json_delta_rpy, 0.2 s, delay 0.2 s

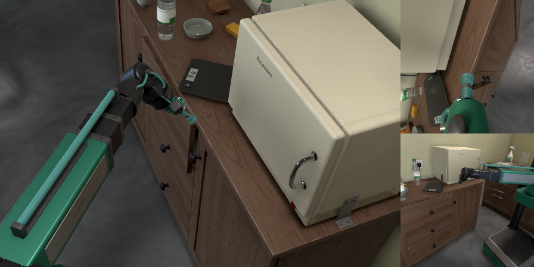R 501 -448 874, -21 -72 -66, -63 62 -47, 40. Camera -373 -189 1794, 65 -21 -73, -24 -97 7

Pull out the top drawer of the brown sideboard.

{"arm": {"position": {"x": 40.8, "y": 11.9, "z": -20.0}, "rotation": {"roll": -5.4, "pitch": 3.8, "yaw": 3.9}}}
